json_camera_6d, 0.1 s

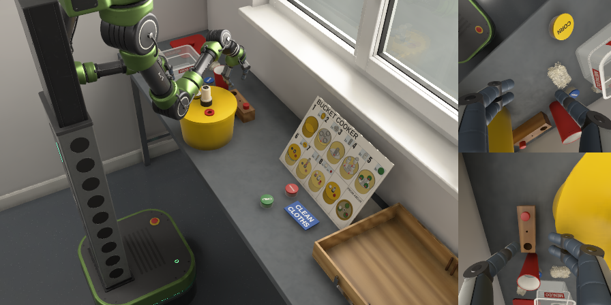R 31 -301 2017, 4 68 73, -85 41 -34, 44, tips 0 -31 146, 12 30 147, -12 30 147. L -259 -297 2139, 27 54 80, 22 -84 49, 65, tips 0 41 145, 12 -40 147, -12 -40 147. Base. Camera 2152, -1 -73 -68
{"right": {"position": [0.031, -0.301, 2.017], "rotation": [0.532, 0.606, -0.591, -0.846, 0.415, -0.336], "gripper": 0.044, "thumb": [0.000, -0.031, 0.146], "index": [0.012, 0.030, 0.147], "middle": [-0.012, 0.030, 0.147]}, "left": {"position": [-0.259, -0.297, 2.139], "rotation": [-0.936, -0.042, 0.349, 0.221, -0.844, 0.490], "gripper": 0.065, "thumb": [0.000, 0.041, 0.145], "index": [0.012, -0.040, 0.147], "middle": [-0.012, -0.040, 0.147]}, "base": [0.000, 0.000, 0.000]}

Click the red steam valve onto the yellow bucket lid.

{"right": {"position": [0.070, -0.270, 2.052], "rotation": [0.485, 0.598, -0.638, -0.874, 0.332, -0.355], "gripper": 0.044, "thumb": [0.000, -0.031, 0.146], "index": [0.012, 0.030, 0.147], "middle": [-0.012, 0.030, 0.147]}, "left": {"position": [-0.259, -0.297, 2.140], "rotation": [-0.936, -0.043, 0.349, 0.221, -0.843, 0.490], "gripper": 0.065, "thumb": [0.000, 0.041, 0.145], "index": [0.012, -0.040, 0.147], "middle": [-0.012, -0.040, 0.147]}, "base": [0.000, 0.000, 0.000]}
